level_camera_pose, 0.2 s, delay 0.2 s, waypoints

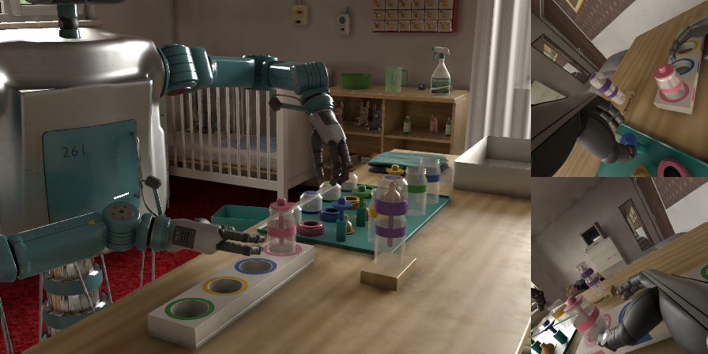R -46 405 1111, 74 26 61, 64 0 -77, 72, tips 15 3 124, 21 90 125, 4 90 125. L 128 342 1302, 0 100 0, -47 0 88, 44, tips 15 -18 125, 22 -76 125, 4 -77 126. Base. Camera 1291, 0 25 97, 100 1 0
R488601528574526561564500423072t500500500i500500500m500500500 L532586576500600500453500588044t500500500i500500500m500500500 B500500500

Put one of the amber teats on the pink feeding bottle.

Rt501500500m500501500 L541592587500600500432500574043i500501500 B500501500
